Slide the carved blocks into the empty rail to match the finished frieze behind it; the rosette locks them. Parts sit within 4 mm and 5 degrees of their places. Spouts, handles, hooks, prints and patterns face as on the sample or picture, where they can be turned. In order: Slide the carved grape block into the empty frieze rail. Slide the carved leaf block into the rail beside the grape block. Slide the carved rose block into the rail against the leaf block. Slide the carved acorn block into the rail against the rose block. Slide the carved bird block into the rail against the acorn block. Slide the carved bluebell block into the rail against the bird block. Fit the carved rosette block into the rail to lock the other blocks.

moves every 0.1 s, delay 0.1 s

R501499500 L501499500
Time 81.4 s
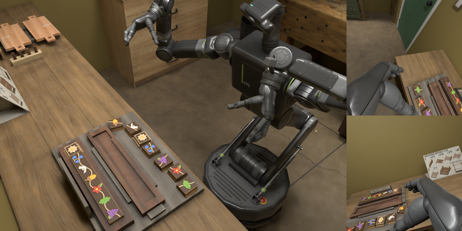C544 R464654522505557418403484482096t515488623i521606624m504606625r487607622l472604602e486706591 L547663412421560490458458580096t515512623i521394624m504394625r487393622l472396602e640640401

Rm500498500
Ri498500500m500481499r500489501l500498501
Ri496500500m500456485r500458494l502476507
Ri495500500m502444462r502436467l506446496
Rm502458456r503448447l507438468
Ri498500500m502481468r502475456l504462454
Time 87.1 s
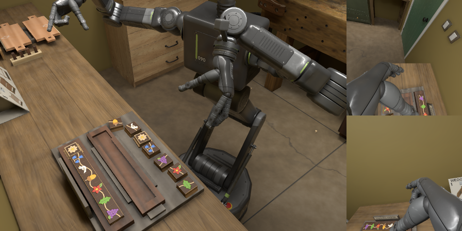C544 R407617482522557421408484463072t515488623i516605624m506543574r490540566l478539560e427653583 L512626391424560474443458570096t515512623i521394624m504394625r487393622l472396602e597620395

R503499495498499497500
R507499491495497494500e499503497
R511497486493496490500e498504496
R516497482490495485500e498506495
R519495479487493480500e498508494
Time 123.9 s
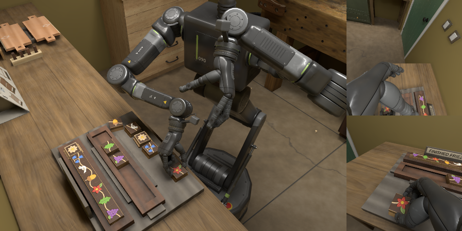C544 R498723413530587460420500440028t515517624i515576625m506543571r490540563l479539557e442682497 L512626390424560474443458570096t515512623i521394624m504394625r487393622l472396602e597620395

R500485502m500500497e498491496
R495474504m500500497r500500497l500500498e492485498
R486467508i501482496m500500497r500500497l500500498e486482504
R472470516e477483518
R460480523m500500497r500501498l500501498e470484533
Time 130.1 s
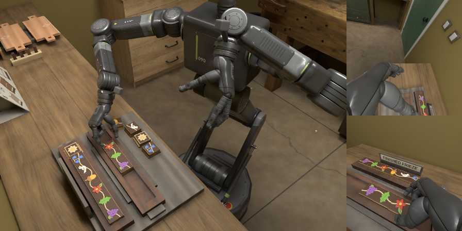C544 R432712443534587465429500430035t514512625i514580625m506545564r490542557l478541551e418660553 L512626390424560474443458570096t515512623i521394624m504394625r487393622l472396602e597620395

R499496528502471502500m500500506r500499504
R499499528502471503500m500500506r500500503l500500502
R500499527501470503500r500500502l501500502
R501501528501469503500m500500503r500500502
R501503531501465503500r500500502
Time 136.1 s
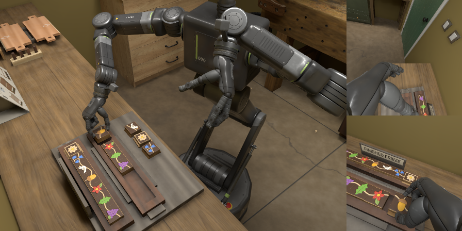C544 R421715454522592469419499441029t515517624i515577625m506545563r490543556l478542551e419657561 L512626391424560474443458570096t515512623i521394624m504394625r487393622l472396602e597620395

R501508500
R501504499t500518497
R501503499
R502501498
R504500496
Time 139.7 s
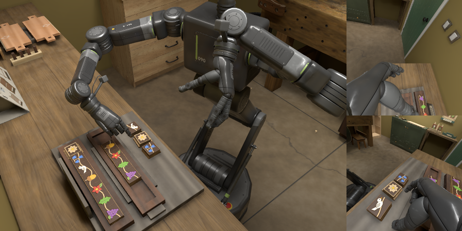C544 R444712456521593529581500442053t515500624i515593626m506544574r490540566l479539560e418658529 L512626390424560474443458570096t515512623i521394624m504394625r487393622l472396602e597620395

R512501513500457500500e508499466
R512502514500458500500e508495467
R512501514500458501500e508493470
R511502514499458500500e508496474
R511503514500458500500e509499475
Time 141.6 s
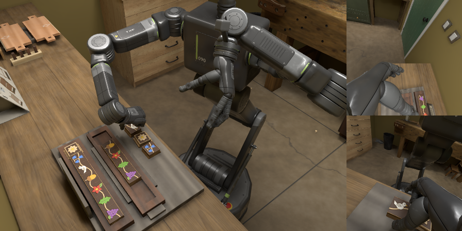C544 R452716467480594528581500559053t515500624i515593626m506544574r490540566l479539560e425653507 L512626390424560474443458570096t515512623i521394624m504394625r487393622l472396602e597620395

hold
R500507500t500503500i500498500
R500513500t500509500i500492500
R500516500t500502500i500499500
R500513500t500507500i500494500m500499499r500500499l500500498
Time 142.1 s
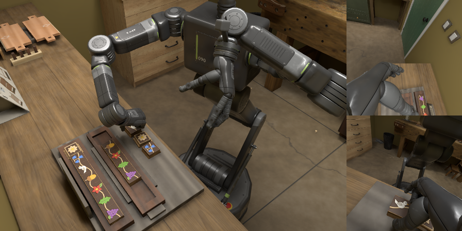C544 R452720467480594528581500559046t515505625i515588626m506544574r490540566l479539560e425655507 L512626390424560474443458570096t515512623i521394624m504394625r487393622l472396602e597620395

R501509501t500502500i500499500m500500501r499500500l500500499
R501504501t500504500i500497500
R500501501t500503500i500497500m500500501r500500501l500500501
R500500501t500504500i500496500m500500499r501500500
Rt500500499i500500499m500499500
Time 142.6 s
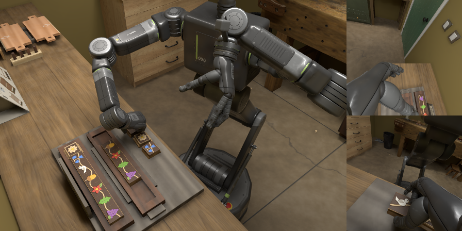C544 R452723467480594528581500559039t515510625i515584626m506544574r490540566l479539559e426657506 L512626390424560474443458570096t515512623i521394624m504394625r487393622l472396602e597620395

Rt500501500i500499500
Rt501509499i501492499m500500499r499500498l500500498
Rt500505500i500494500m500501500r499500500l501500500
Rt500504500i500495500l500500501
Ri500498500m500500501l500500501
Rt500508499i501491499m500500498r500500499l500500499
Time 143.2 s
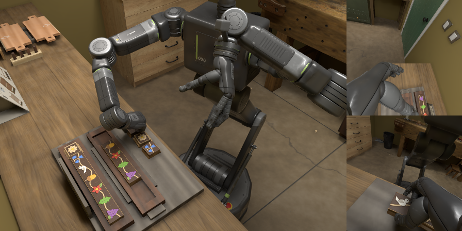C544 R452723467480594528581500559031t515515624i515578625m506544574r490540566l479539560e426657506 L512626390424560474443458570096t515512623i521394624m504394625r487393622l472396602e597620395

Rt501515498i501485498m500500497r500500497l501500497
Rt501517497i501484497
R500493501t502518497i502483497m500500497r500500497l501501497
R500483501i502483497m500500497r500500497
R498474500499505500500t501518497m500500497l500500498e495485505
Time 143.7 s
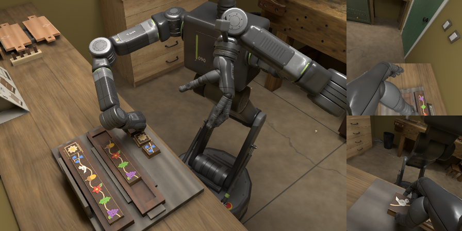C544 R452721467480594528581500559028t515517624i515576625m506544570r490540562l479540556e426656507 L512626390424560474443458570096t515512623i521394624m504394625r487393622l472396602e597620395

R495469498499514500500m500500497r500500497l500500498
R490473497500526500500
R486481496500535500500m500500497r500501497l500501498
R484490495500541500500e489497527
R483495495500543500500m500500497r500501498l500501498e489498530
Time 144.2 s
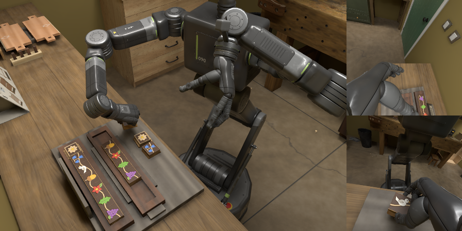C544 R448711466491594533596500527028t515517624i515576625m506544566r490540558l478540553e422652512 L512626390424560474443458570096t515512623i521394624m504394625r487393622l472396602e597620395

R483496495500544500500e490499533
R483497495500543500500e491500536
R484497495500543500500m500501499r500501499l500501499e492499537
R485499496500543500500e494501541
R485498496499543500500e495499542
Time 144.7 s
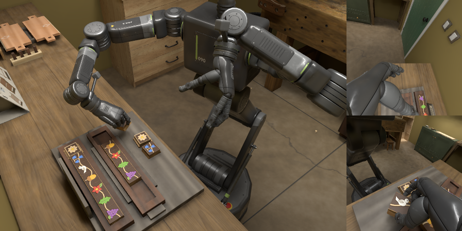C544 R441709463515594531590500455029t515517624i515576625m506545563r490541557l478542551e418651528 L512626390424560474443458570096t515512623i521394624m504394625r487393622l472396602e597620395

R485499497499543500500r500502499e497497543
R485500497499543500500e499496542
R485499497500543500500e501494540
R485500497500543500500e502492536
R486500496500544500500
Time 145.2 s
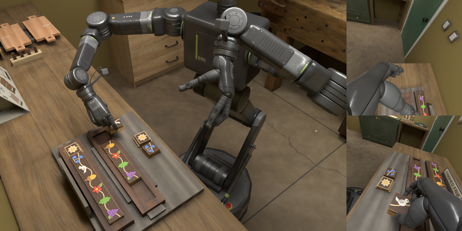C544 R434710460532594513538500407029t515517624i515576625m506545563r490543556l478542551e416650548 L512626391424560474443458570096t515512623i521394624m504394625r487393622l472396602e597620395

R487499496499542500500
R489499497499539500500
R489500497500536500500
R491501497500534500500
R491501497500533500500e502502508
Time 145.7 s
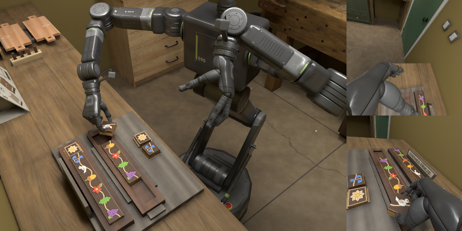C544 R428710458533594491473500404029t515517624i515576625m506545563r490543556l478542551e418646561 L512626391424560474443458570096t515512623i521394624m504394625r487393622l472396602e597620395

R491501497500533500500e502513505
R489502497500536500500
R490503496499535500500
R492503496499528501500
R495503497499519501500
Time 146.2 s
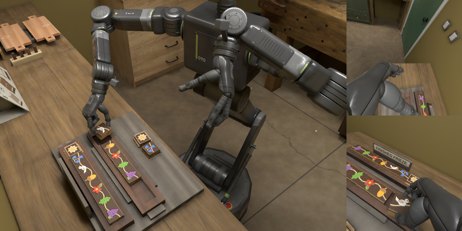C544 R423712455524594474427500432029t515517624i515576625m506545563r490543556l478542551e419650562 L512626391424560474443458570096t515512623i521394624m504394625r487393622l472396602e597620395

R497502499
hold
hold
hold
R500503500
R500508499
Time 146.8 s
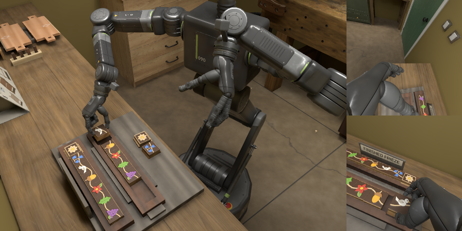C544 R421713455520594471419499441029t515517624i515576625m506545563r490543556l478542551e418651560 L512626391424560474443458570096t515512623i521394624m504394625r487393622l472396602e597620395

R500512499
R500513500
R501510500
R502508500
R501505500
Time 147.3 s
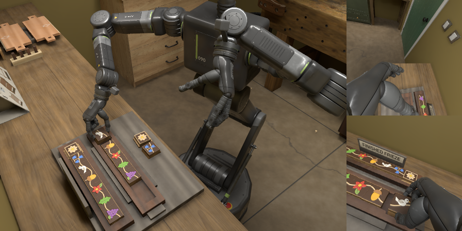C544 R421718454520594471419499441029t515517624i515576625m506545563r490543556l478542551e418654559 L512626391424560474443458570096t515512623i521394624m504394625r487393622l472396602e597620395

R501504500
R502504498
R504504496
R508504490
R512503485
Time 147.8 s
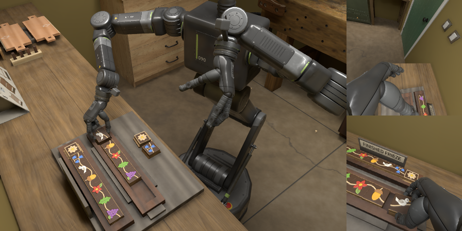C544 R422719453520594471419499441029t515517624i515576625m506545563r490543556l478542551e418655557 L512626391424560474443458570096t515512623i521394624m504394625r487393622l472396602e597620395

R516500479e497502476
R517500478
R519500476
R518500477
R514500483
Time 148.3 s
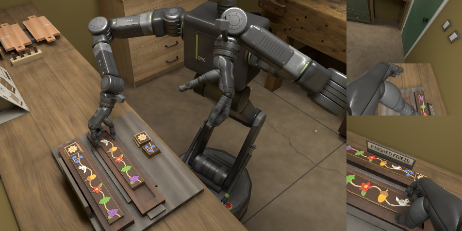C544 R428720445520594471419499441029t514517624i515576625m506545563r490543556l478542551e417656547 L512626391424560474443458570096t515512623i521394624m504394625r487393622l472396602e597620395

R509500489
hold
hold
hold
R501499500t502513498i502487498
R501497500t501504500i501495500
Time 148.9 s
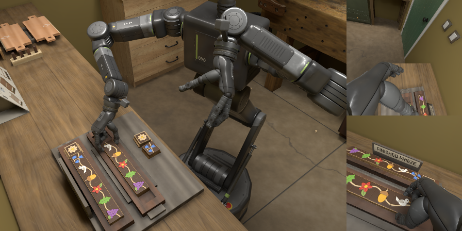C544 R432720440520594471419499441029t514517624i515576625m506545563r490543556l478542551e417658541 L512626391424560474443458570096t515512623i521394624m504394625r487393622l472396602e597620395

R501490500t500499500i500501500
R503481500t500499500
R515476501499500499500t500498500i500502500
R529479502498500498500t500495500i500505500m500499503r500498502l500499502e499494496
R543487502496500497500t500490500i500511500m500500506r500499504l500499503e500501492
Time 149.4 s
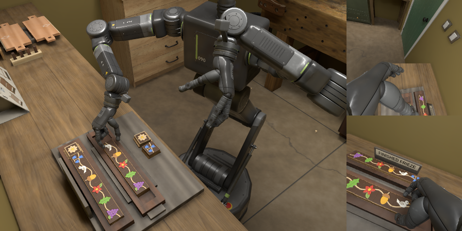C544 R435713439521593471419499441032t515515624i515578625m506545563r490543556l478542551e417656542 L512626390424560474443458570096t515512623i521394624m504394625r487393622l472396602e597620395

R551495502495500496500t500487500i500513500m500500506r500498507l501498505e502509487
R556502503495500495500i500510500m500500506l501499503e503516485
R555504503495500496500m500499505l501498504e504518481
R552506503495499496500m500499504r500500502e506520480
R545508502495499497500i500501500r500500502l501499503e507520481
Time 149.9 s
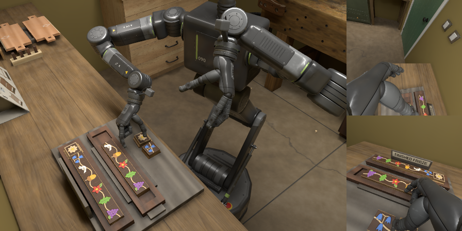C544 R462713440527589463419500441052t515501624i515592625m506544573r490541563l479539557e419662533 L512626390424560474443458570096t515512623i521394624m504394625r487393622l472396602e597620395

R532509501497500497500l500500502
R520510501498500498500m500500501r500500502
R510507501
Rr500499501
hold
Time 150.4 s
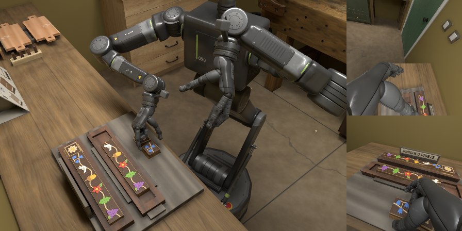C544 R472716440530587460419500441052t515501624i515593625m506543574r490541566l478539559e421668529 L512626390424560474443458570096t515512623i521394624m504394625r487393622l472396602e597620395

hold
R499506501t500506500i500495500
R499513501i500490500
R500516502t500506500i500495500
R501512501t500505500i500495500
R500508501t500503500
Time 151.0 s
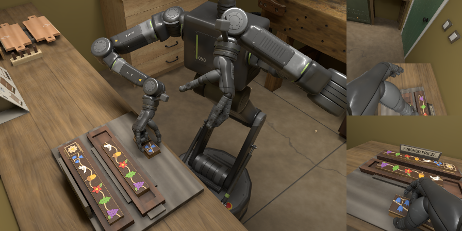C544 R472721441530587460419500441043t515507624i515586625m506544574r490540566l478539559e422670530 L512626390424560474443458570096t515512623i521394624m504394625r487393622l472396602e597620395

R500504501t501508500i501492500m500500498r500501499l500500499
R500501501t500501500i500499500m500500501r499500500l501500500
Rt500507500i500493500m500500499r500500499l501500499
Rt500498500i500503500m500500501r500500501l500500501
hold
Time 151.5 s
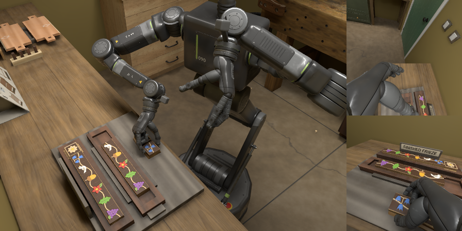C544 R472723441530587460419500441032t515514624i515579626m506544574r490540565l479539559e422672530 L512626390424560474443458570096t515512623i521394624m504394625r487393622l472396602e597620395

Ri500504500l500500501
Rt500505500i500495500
Rt500505500i500491500
Rt500505500i500494500
Rt500499500i499500500
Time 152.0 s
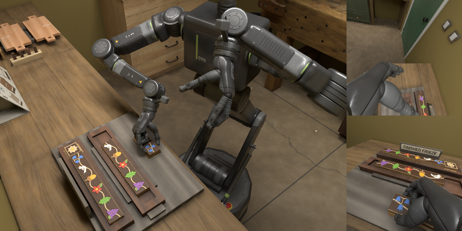C544 R472723441530587460419500441031t515514624i515577626m506544574r490540566l479539560e422672530 L512626390424560474443458570096t515512623i521394624m504394625r487393622l472396602e597620395

Rt500506499i500494499m500500499r500500499l500500499
Rt501513498i501487498m500500497r500500497l500500497
Rt501518497i502482496l501500497
Ri502483497m500500497r500500497
R500496500t501518497i502482496m500500497r500500497l501501497
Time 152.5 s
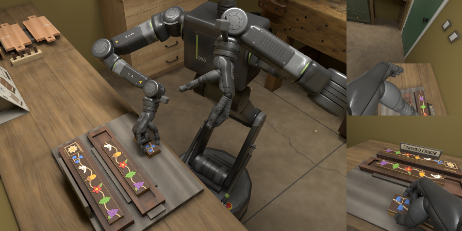C544 R472723441530587460419500441029t515516624i515576625m506544572r490540564l479539557e422672530 L512626390424560474443458570096t515512623i521394624m504394625r487393622l472396602e597620395

R500490501m500500497
R500480501m500500497r500500497e496488497
R500471501i502483497m500500497r500500497l500500498e495483496
R491469503e493479506
R474473508t501519497m500500497r500501497l500500498e491477524
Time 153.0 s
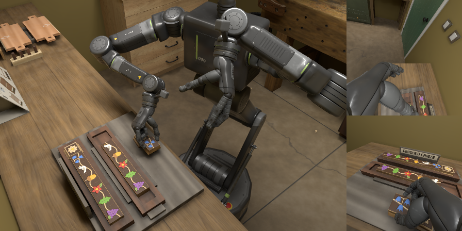C544 R471714441530587460419500441029t515516624i515575625m506544567r491540559l479540553e420666530 L512626390424560474443458570096t515512623i521394624m504394625r487393622l472396602e597620395

R457482513e490476542
R448491516e493479550
R444496516t501518497m500501498r499501499l500501499e497482550
R444499517e501484546
R444501516
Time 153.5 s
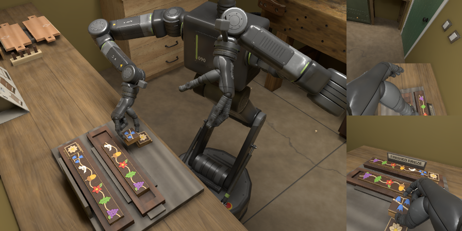C544 R450709447530587460419500441029t515516624i515576625m506544564r490541557l479540552e417658547 L512626391424560474443458570096t515512623i521394624m504394625r487393622l472396602e597620395

R446502516r500501499l500501499
R450503514
R458503512
R467505510
R477506507
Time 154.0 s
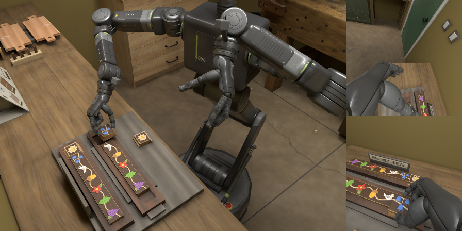C544 R426711453530586460420500441029t515516624i515576625m506545563r490542556l478542551e419653563 L512626391424560474443458570096t515512623i521394624m504394625r487393622l472396602e597620395

R487505504
hold
hold
R502499500
hold
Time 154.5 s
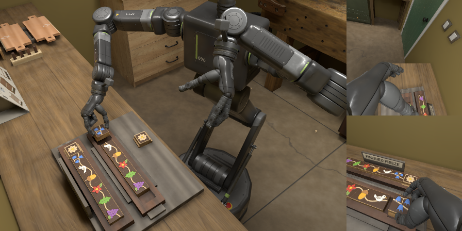C544 R421713455530587460419500441029t515516624i515576625m506545563r490542556l478542551e420652565 L512626391424560474443458570096t515512623i521394624m504394625r487393622l472396602e597620395

R501500500
R500504499
R500508499
R501511499
R501512500
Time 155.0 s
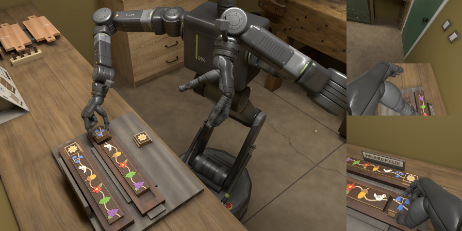C544 R421716454530587460419500441029t515516624i515576625m506545563r490542556l478542551e420654565 L512626391424560474443458570096t515512623i521394624m504394625r487393622l472396602e597620395

R501511500
R501508499
R501505499e499499497
R502502499
R502501498
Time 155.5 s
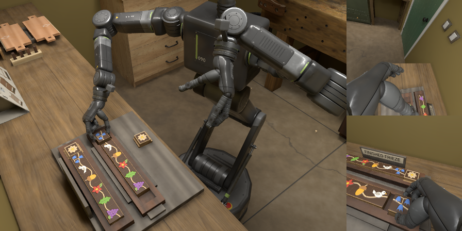C544 R421719454530586459419500441029t515516624i515576625m506545563r490542556l478542551e419655563 L512626391424560474443458570096t515512623i521394624m504394625r487393622l472396602e597620395

R504501496
R508500491
R512500485
R516501480
R516501479
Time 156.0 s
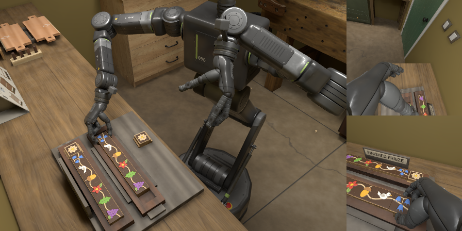C544 R424719450530587460419500441029t515516624i515576625m506545563r490542556l478542551e419656560 L512626391424560474443458570096t515512623i521394624m504394625r487393622l472396602e597620395

R514500482
R511500486
R507501491
R505501494
R503501497
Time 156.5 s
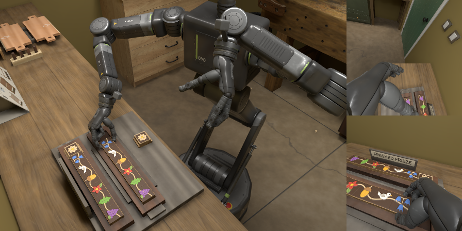C544 R429719443530587460419500441029t515516624i515576625m506545563r490542556l478542551e418659552 L512626391424560474443458570096t515512623i521394624m504394625r487393622l472396602e597620395

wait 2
R502500499t501514498i502486498
R502498499500499500500t500505500i500495500
R502489500t500499500i500501500
R505480501t500499500i500501500
R519476506497502499500t501498500i501502500e499491507
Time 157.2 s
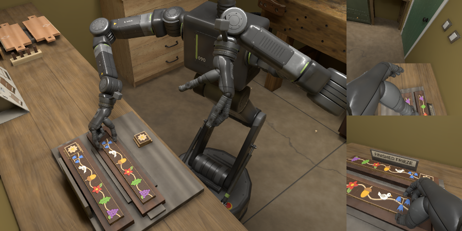C544 R429719443530587460420500440030t514515624i514577626m506545563r490542556l478542551e418658552 L512626391424560474443458570096t515512623i521394624m504394625r487393622l472396602e597620395

R536481514496503497500t500494500i500506500m500499504r500498502l500499501
R549491520494504496500t501489500i500511500m500500506r500498506l501498505
R555499522493505495500t500487500i500514500m500500506r500500505l500499504
R554506521493505495500m500500506r500500504l500499503
R549508519493504496500t500495500m500499505r500500502l500500502
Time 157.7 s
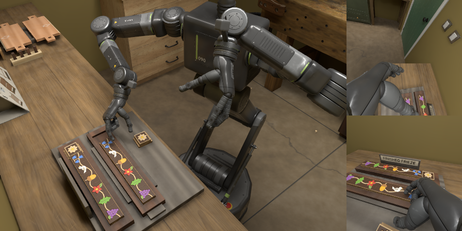C544 R449712450532581451416500445048t515504624i515590626m506544569r490541561l478540555e419662556 L512626391424560474443458570096t515512623i521394624m504394625r487393622l472396602e597620395

R536510513495503497500m500499504r500500502
R524511508497502498500r500500502e504516497
R511508504r500500502l500500502e502507497
R505504502r500500502e500501499
Rr500500502
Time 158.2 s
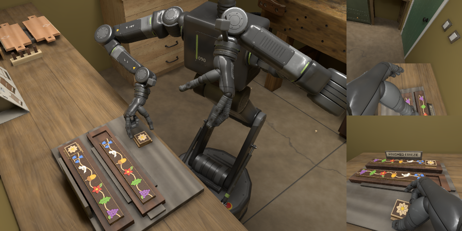C544 R462716454532577445414499449052t515501624i515593626m506543574r490541564l478540557e421669555 L512626391424560474443458570096t515512623i521394624m504394625r487393622l472396602e597620395

Rl501500501
Rr500499501
Rl501500501
Rl500499501
hold
R499500499
hold
R500499500
